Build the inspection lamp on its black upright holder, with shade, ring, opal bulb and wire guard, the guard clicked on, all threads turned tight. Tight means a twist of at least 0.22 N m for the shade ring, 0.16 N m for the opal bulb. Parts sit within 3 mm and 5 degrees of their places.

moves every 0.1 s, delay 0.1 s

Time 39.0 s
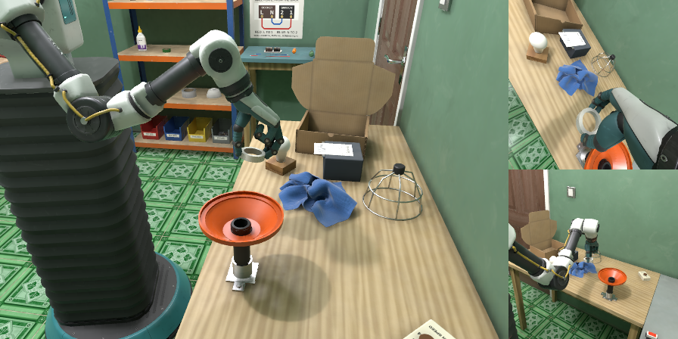C529 R496588429482598491595519525049t515514625i524578625m506577625r490543556l478542551e413569437

hold
hold
hold
hold
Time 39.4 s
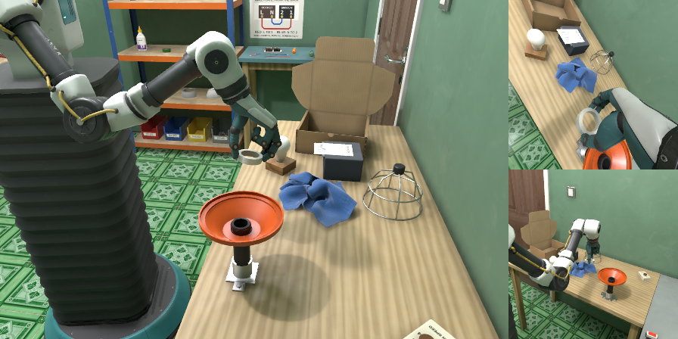C529 R497588429482598490595520525049t515514624i524578625m506577625r490543556l478542551e412569437

hold
hold
hold
hold
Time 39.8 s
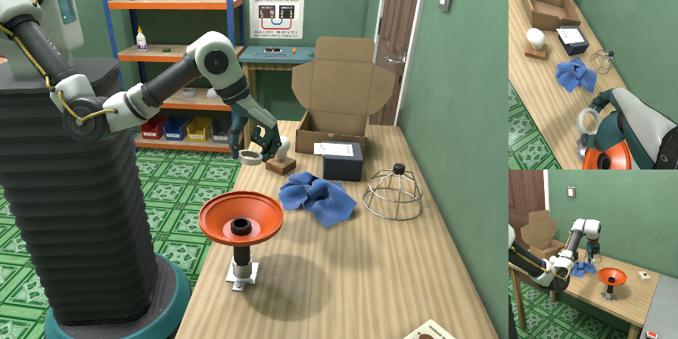C529 R496588428482598491595520525049t515514625i524578625m506577625r490543556l478542551e412569436

R500498491501492500500
R501498478502484501500
R500498463503476500500
R498499455505470499500
